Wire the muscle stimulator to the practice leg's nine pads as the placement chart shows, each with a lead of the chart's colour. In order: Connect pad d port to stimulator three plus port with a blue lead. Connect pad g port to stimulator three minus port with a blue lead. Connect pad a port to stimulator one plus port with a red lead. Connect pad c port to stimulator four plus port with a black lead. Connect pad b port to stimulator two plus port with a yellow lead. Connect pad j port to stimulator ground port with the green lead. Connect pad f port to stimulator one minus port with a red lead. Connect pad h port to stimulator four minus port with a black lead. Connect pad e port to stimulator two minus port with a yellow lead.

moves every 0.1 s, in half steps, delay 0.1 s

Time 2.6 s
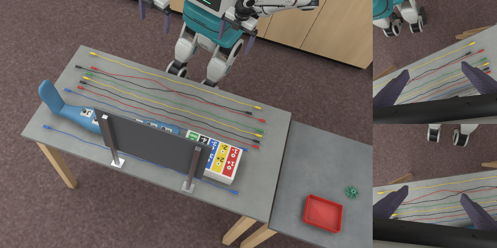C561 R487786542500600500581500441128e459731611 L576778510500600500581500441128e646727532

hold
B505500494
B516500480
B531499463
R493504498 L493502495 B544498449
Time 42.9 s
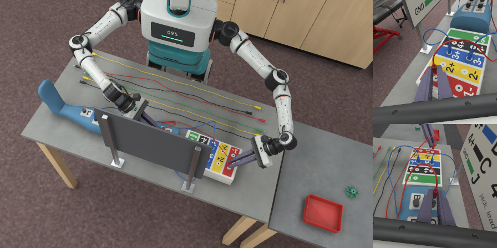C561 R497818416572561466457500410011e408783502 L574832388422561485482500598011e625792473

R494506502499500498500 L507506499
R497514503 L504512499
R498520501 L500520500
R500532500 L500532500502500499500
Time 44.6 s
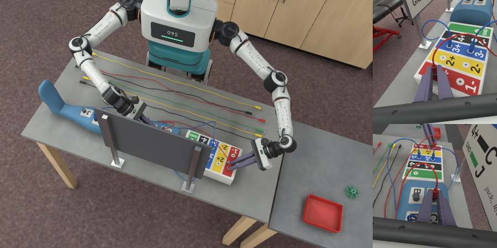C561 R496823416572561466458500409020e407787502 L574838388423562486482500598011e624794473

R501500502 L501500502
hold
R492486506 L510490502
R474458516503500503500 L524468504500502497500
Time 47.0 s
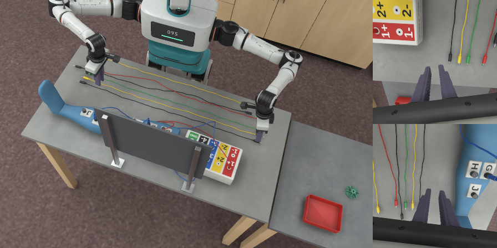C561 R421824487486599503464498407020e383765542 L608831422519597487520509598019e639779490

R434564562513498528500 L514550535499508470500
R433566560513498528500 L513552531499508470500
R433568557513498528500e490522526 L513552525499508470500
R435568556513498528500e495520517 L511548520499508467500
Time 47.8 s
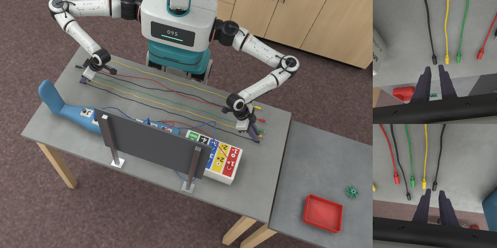C561 R398850507451585518466500406020e380775548 L613850431556580480533501594019e637784487

L500500500
hold
hold
hold
R490520503 L510520497
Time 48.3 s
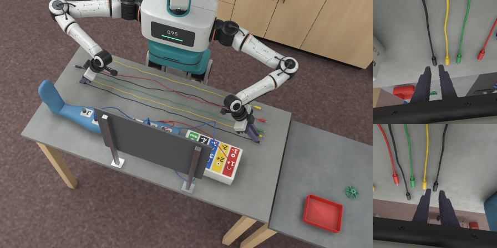C561 R397851508449584518467500406020e380775547 L613850431558579479533500594019e636784485

R481538505 L519538495502502499500
R485536504 L515538496
R496526501498500501500 L504528499
R500516500 L500516500
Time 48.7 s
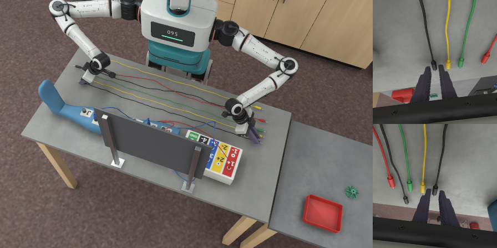C561 R395856508449584518466500406020e380778548 L615856430558579480534499594019e636785486

R502506499500500500500
hold
R502504499500500500480 L500502500500500500481
hold
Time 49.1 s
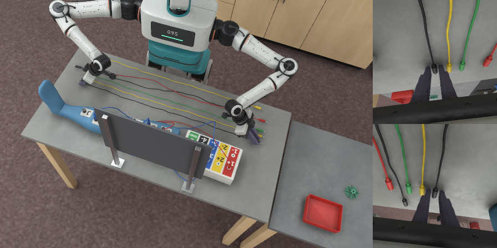C561 R395858509448584518466500406020e380778547 L615858430558579479534500594019e636786486

hold
hold
hold
R500504500
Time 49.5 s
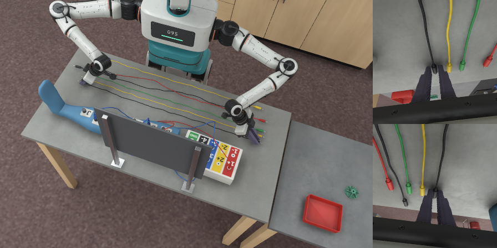C561 R395858509448583519466500406011e380778547 L615858430558579479534500594011e636786486

R503498497499500496500 L497498500500498503500
R517474489495500488500 L486476501496490514500
R532444476492502481500 L474448503491484523500
R545424466490502475500 L465428505489480527500
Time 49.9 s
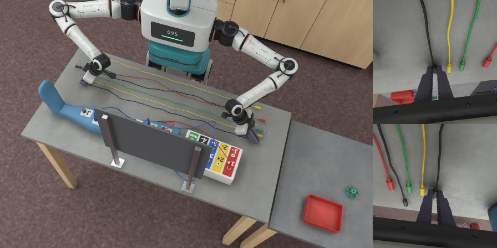C561 R396856507451586517466500406011e380777549 L614856430555581480531502595011e637785487

R553416457488502473500 L458424506487478529500
R556416452490502472500e505464491 L453424505488478530500
R558416450490500472500e507462486 L451424504488478530500
R556416449488500473500 L448426503490478529500
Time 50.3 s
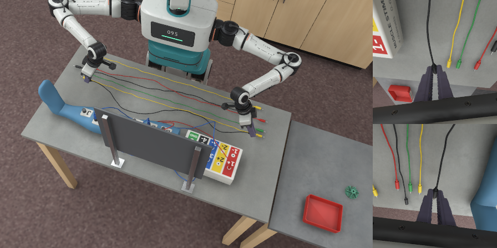C561 R409836497472596509465499406011e380769549 L604838432537590479511518598011e639780490

R557418446488502473500 L446430503490480529500
R557422443489502470500 L444432502487480529500
R557424440489502470500 L442434498487478529500
R559426439487502472500 L438440497488478530500
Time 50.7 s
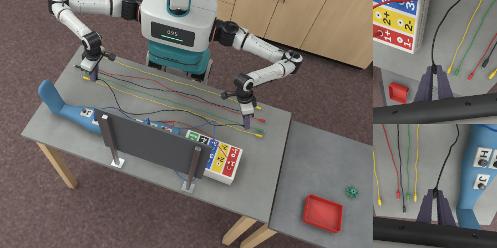C561 R421818485493600501463498407011e383763543 L592822432521595475490527596011e638778489

R559430436487502472500 L434446495488478530500e489480486
R559434433487502472500 L431452492488478530500e490484485
R560440431488500473500 L427458487488480530500e486490480
R563446428487500472500 L425472481488480530500e485496479
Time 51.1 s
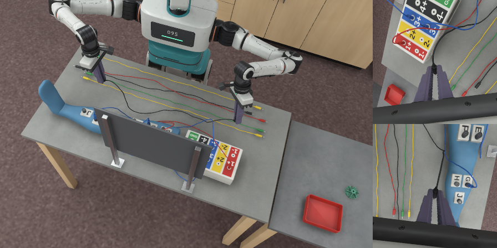C561 R433804473512599493462498408011e386760537 L579811431506595470470531590011e636775486

R563454425487502472500 L423482475486478530500e482494478
R563464422487502472500 L423494472486478530500
R565476418487502472500 L428506469487480531500
R567492417487502472500 L434520461487480531500
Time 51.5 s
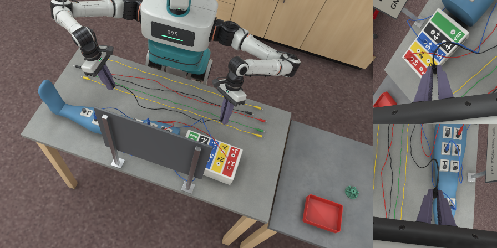C561 R446794456532594485461499408011e390758527 L562807426491591461449530581011e632774481

R566508420487502472500e518520462 L439530457487480531500
R564526424486502470500e512530470 L445540455486480530500
R564542430486502470500 L452546454486478530500
R563556438487502472500 L459550450487478531500
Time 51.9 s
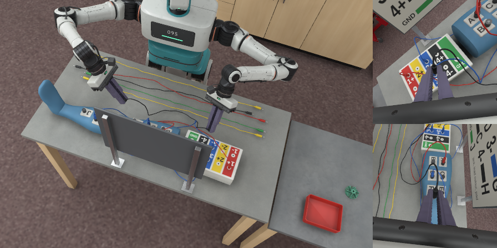C561 R461795439550583477460499408011e395762518 L549813417478584450431523569011e630778478

R561564445487504472500 L467552450486480530500
R560572451487504472500 L472554450487480529500
R555572460487502472500 L476554455487478529500
R544562472488502473500 L484546461487480529500
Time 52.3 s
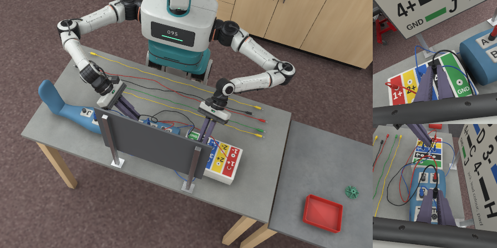C561 R476810425568566468458500409011e397779512 L540826405469571437416509553011e629786478

R533544483489502478500 L492536471487482526500
R518524493493502488500 L497520484491488515500
hold
hold
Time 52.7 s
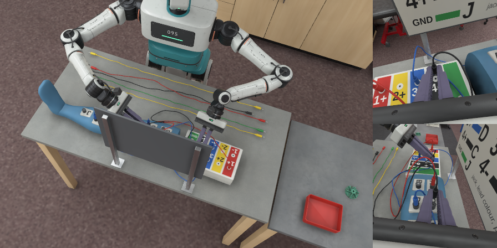C561 R482818421575555464457500410011e397787513 L538832400466562429410500543011e630790478

hold
hold
R494502502500498500500 L504500505498500501500
R488504505 L508502509497500503500
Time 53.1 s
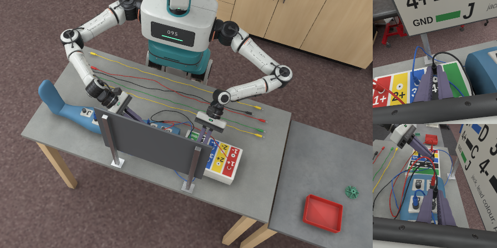C561 R482818421575555463456500410011e397787513 L538832400466562429410500543011e630790478

R491506505 L508504509494502502500
R495508504502500499500 L507508505
R496512501 L504514502498500501500
R497520500 L501520502
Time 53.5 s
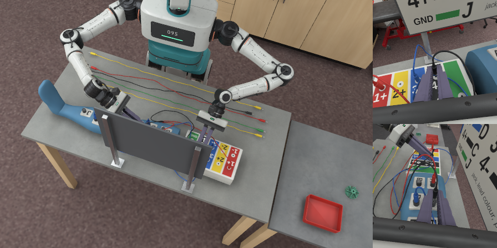C561 R480819422576554464457500410011e396788514 L539833402465559427410500544011e632791481

R500532500501500502500 L500530500
R500540500 L501540502502500499500e495506497
R500542500501500504500 L503544503
R497538500 L501536502
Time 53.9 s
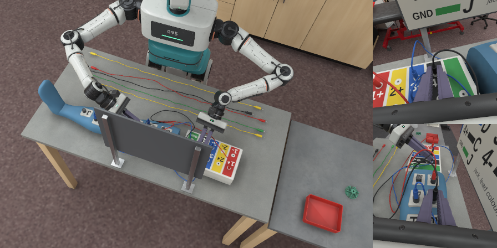C561 R480823422576553464457500410011e396790514 L539837402464557426410500543011e632792482

R499520498 L501524502
R500500500504498502500 L501510502509498498500
R500498500 L501506502
hold
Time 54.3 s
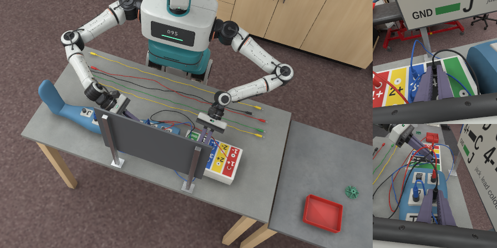C561 R480824422576554464458500409011e396791514 L539837402465557426410500543011e632792482

hold
R500500500 L501486502
R500502500 L501470502
L500474503
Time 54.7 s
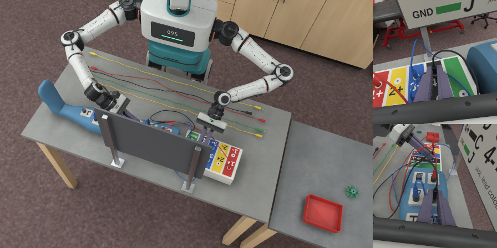C561 R480824422576555465458500409011e396791514 L539836402465559427410500543011e632791481

L500500500
L495510488
L489506478
L484502471
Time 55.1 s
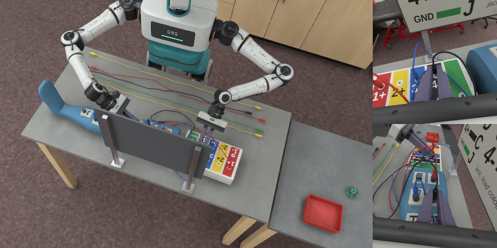C561 R480824422576554464458500409011e396791514 L539834401465559427410500543011e631791481

L484498471
L492492481
L499488496
L507486515
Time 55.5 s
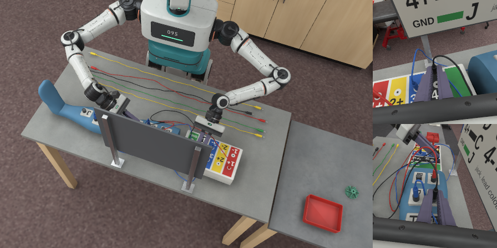C561 R480824422576554464458500409011e396791514 L536833396465559427410500543011e628792477

L513486528
L511494522
L500504510
hold
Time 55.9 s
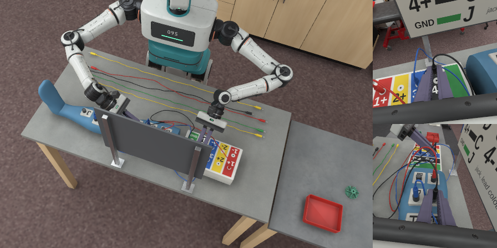C561 R480824422576554464458500409011e396791514 L538831400465558427410500543011e631791480

hold
hold
L504502505502502499500
L506504511503502497500
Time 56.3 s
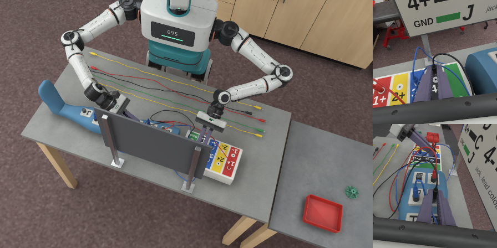C561 R480824422576554464458500409011e396791514 L538832401465559427410500543011e631791480

L505504509504500499500
L502508506504498499500
L503514503
L501520502e499496498
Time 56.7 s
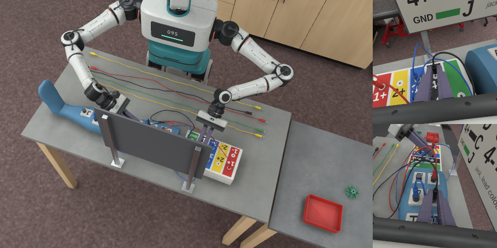C561 R480824422576554464458500409011e396791514 L539834402466561429410500543011e631791480

L500532500502500499500e499504498
L500542500e500510500
L500548503
L499536506
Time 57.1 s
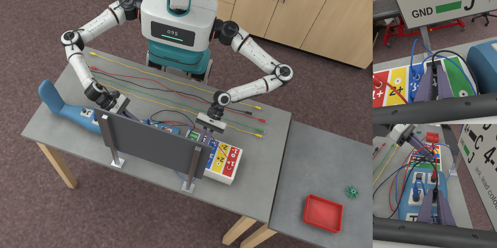C561 R480824422576554464458500409011e396791514 L539838402466559427410501543011e631791480

L498516504
L498498504
L498494504504502499500
hold
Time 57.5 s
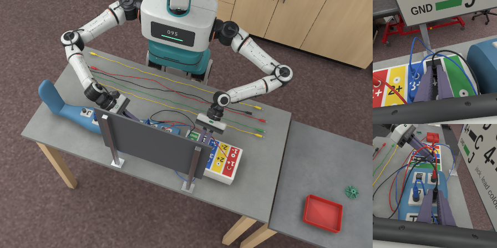C561 R480824422576554465458500409011e396791514 L539838402466562429410500543011e631791480

hold
R500502500500500500510 L498496504498500501510
R500502500500500500509 L498500504498500501509
hold
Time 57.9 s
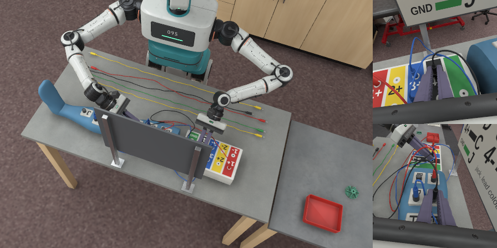C561 R480824422576554465458500409011e396791514 L539838402466561428410500543011e631791480

hold
hold
R497494500 L501494502
R482476507500500503500 L508470516502502496500
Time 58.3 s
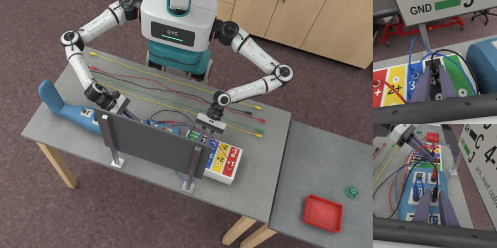C561 R480824422576554465458500409020e396791514 L539838402466561428410500543020e631791480

R464454516502500506500 L517444530505506491500
R451438525506500513500 L522434536507512484500
R442434527511500522500e487430513 L525438537511518476500e510482510
R434436530512498527500e494454502 L526440535513520471500e504466502
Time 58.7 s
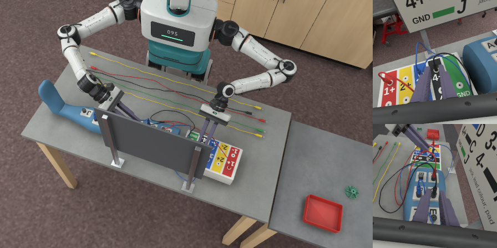C561 R470812427570563467458500409020e393780518 L544825410468568434414508551020e634786483

R430440534513498528500e495436512 L529444536514522470500e502470496
R425452541513498528500e494430518 L535444533514522470500e499466498
R423456545510498528500e494444521 L542450535514522470500
R420470547510498528500 L549452535513520471500
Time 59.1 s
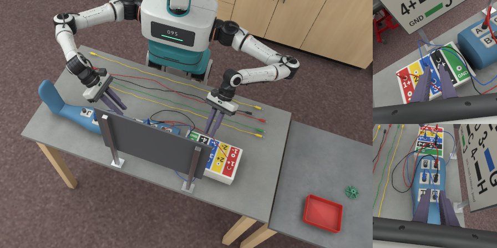C561 R454801436556579474459498409020e391768522 L551813417474580446427520565020e635778483

R419480553513498528500 L557462531514520470500
R420494557513498528500 L564474528513520469500
R423506561513498528500 L569488524513520469500
R427518565513498528500 L572504521513520471500
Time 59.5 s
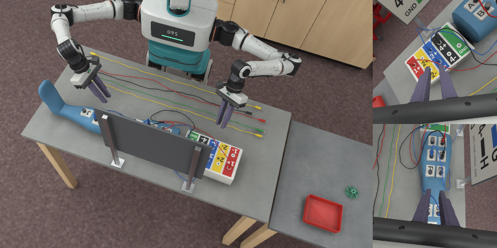C561 R436798448538590481460498408020e388763528 L565807424486589457444528578020e636775485

R432528569513498528500 L572516519513522471500
R439536571513498528500 L571526517514520470500
R442542571513498528500e485500541 L567534515513520469500
R447546571513498528500 L564540515512520470500
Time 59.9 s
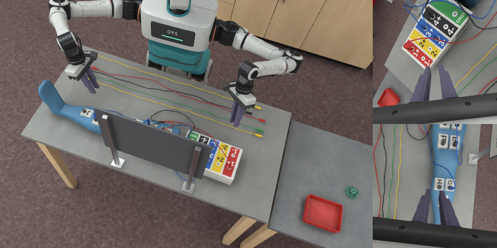C561 R424804462521597489461498408020e385763535 L578811427498594466461530587020e637776488

R453548572513498528500 L561542515512520470500
R456552572513498528500 L558544514512520470500
R459556573513498528500 L557548516513520471500
R464558573513498528500 L555550517513520471500
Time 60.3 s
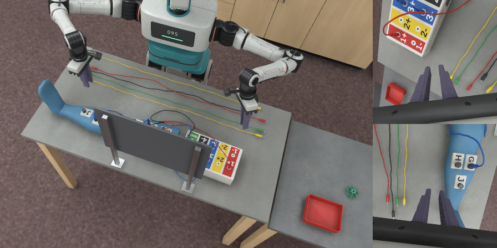C561 R413816478500600498463498407020e382765544 L592820430514595474482529594020e639778491

R469558572512498527500 L554550515513520471500
R471560572512498527500 L551552515512520470500
R473562574513498528500 L550552516512520470500
R474564573513498528500 L549554519513520471500
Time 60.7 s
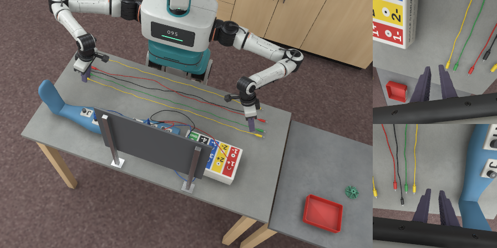C561 R407829494479598506465498406020e380770552 L603832434532592479503522598020e641780493

R479566572512498527500 L546556519513520471500
R482566566512500527500e498512504 L542554517512520470500
R485562561512500527500e500512490 L537550516511520473500
R490552544511498522500 L527546511511520473500
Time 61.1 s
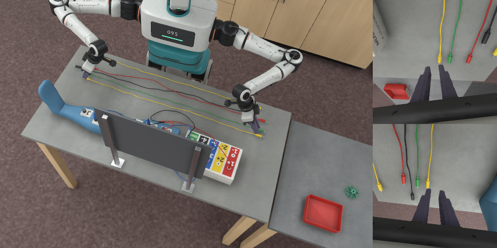C561 R402843509459590514466499406020e379774555 L613844438549585481522509597020e641782495

R493540529508498519500 L519538508511518476500
R495522512505500512500 L508520504506510485500
R500506503503500503500 L503506500502504496500
L501500502
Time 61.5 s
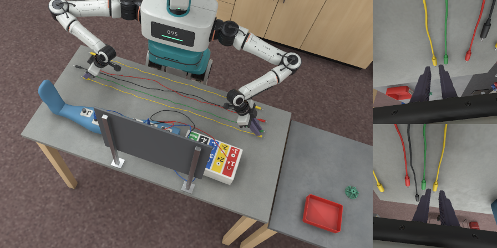C561 R401850514448584518467500406020e379777550 L617850439558579480533500594020e640784492

hold
R498504501 L502502499
R490520503 L509520498
R484536505 L517536496
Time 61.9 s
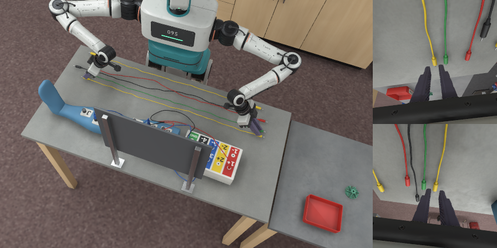C561 R400852515449584518467500406020e379778551 L618852439558579480533500594020e640784493

R488536505 L512536495
R497528503 L504530499
R500516500 L500516500
hold
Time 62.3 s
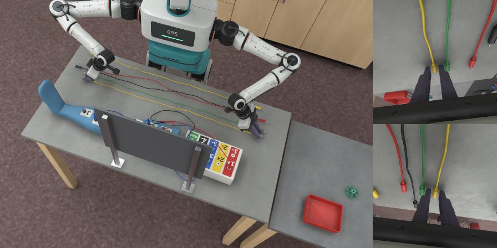C561 R398858515449584518467500406020e379780551 L619858438558579480533500594020e640785493

hold
R500502500500500500480 L498502501500500500480
hold
hold
hold
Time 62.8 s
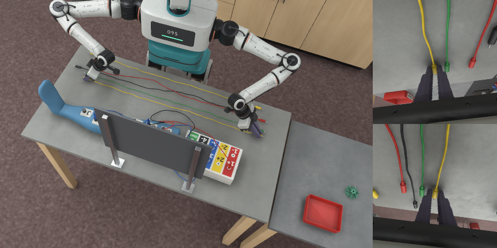C561 R398858515448584518467500406011e379780551 L619858438558579480533500594011e640785493

R502496499499500498500 L499498498500500503500
R518474490494504492500 L491480495499496511500
R538444480487508485500 L481458490496488521500
R553426470484510480500 L475444482494486528500
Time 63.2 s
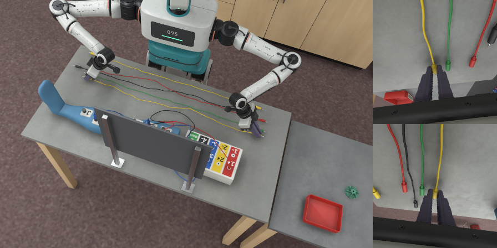C561 R401854514452586516465498406011e379779552 L618855438554582480531503595011e641785494

R562420462482510478500 L474438475494486528500
R567418458482510478500 L473436470494486528500
R568418457482510478500e508460478 L473438470494484528500
R570420459482510478500e509458477 L473438470494484528500
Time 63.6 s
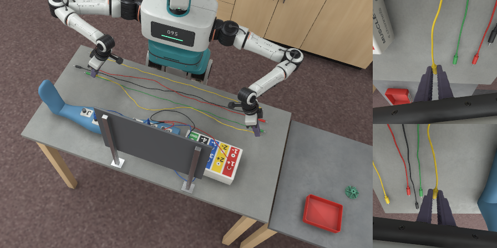C561 R417834504470595505457491410011e380771550 L611840431535592482516513598011e642781495

R571422455482510478500e511460473 L472438469494486528500
R573426453484510477500 L469440468494486528500
R572428452483510476500 L468442467494486528500e493486488
R573430450481510477500 L468444467494486528500
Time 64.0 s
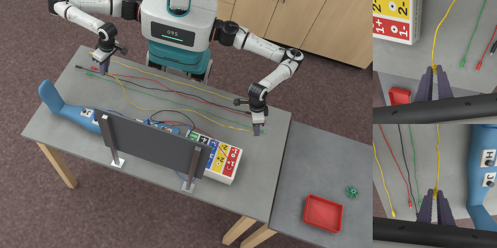C561 R432817494486599494448487416011e383762544 L605826425517597482502518598011e640779493

R575434449481510477500 L465444467494486528500
R575438446481510477500 L464448465494486528500
R577440445481510477500 L461452465493486529500
R577446442481510477500 L457458466492486528500
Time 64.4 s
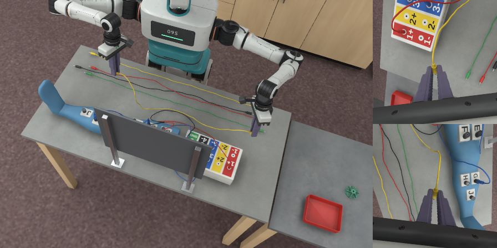C561 R447805484500598482440485421011e386757538 L597816418500598479489521597011e639777490

R578452441481510477500 L452464467494486528500
R577458437479510478500e526480468 L448476465494486528500
R579464435479510478500e527482467 L445488465493486529500e493496495
R579474433481510477500e528488464 L447502466493484529500
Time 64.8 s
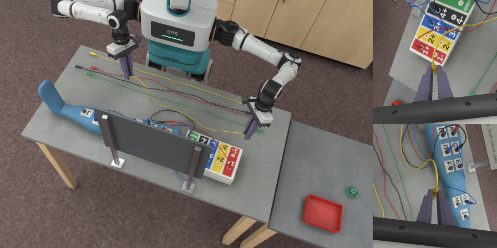C561 R466794469515593466431485429011e393751527 L585809410480594473472521594011e636777485

R578484428481510477500 L449512469493484529500
R576500425479510478500 L452528470494486528500
R573514425478510476500 L455534470493486529500
R569528426480510475500 L459540472493486529500
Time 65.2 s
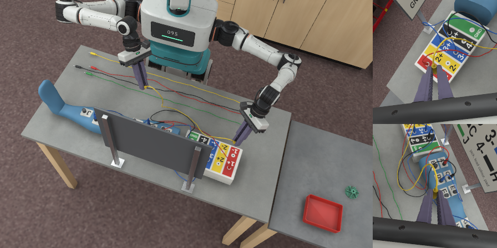C561 R481792455525585454424488436011e398751520 L575813404466588467459518590011e636778486

R561540427481510477500 L460542473493486529500
R553554426479512478500 L462546472494486531500
R547564428479512478500 L466546471494486528500
R542570435479510478500 L470544473494486528500
